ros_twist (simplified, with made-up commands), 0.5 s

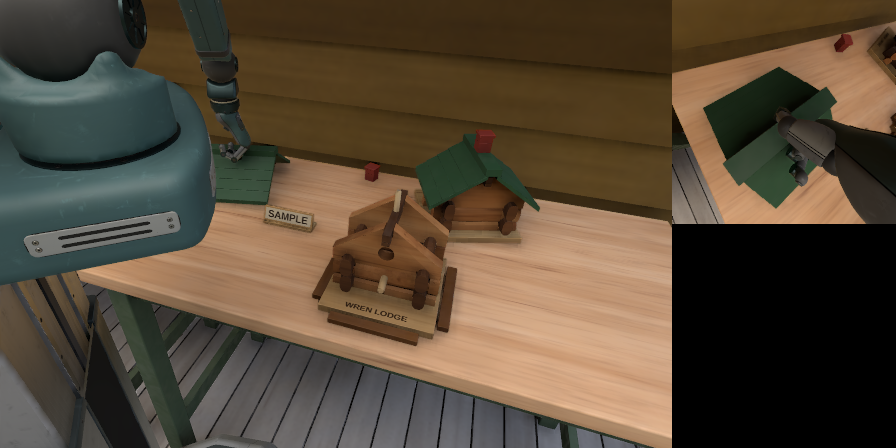R 205 562 907, -57 19 -80, 76 -25 -60, 0, tips 66 88 72, 23 50 73, 6 34 82. Base. Camera 132 -428 1375, 30 76 -57, 93 -35 2

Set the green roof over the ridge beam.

twist: {linear: {x: 0.000, y: 0.000, z: 0.034}, angular: {x: 0.00, y: 0.00, z: 0.00}}
gripper: {position: 0.000}
thumb: {thumb_x: 0.000, thumb_y: 0.000, thumb_z: 0.000}
index: {index_x: 0.000, index_y: 0.000, index_z: 0.000}
middle: {middle_x: 0.000, middle_y: 0.000, middle_z: 0.000}
cmd_vel: {linear: {x: 0.000, y: 0.000}, angular: {z: 0.000}}
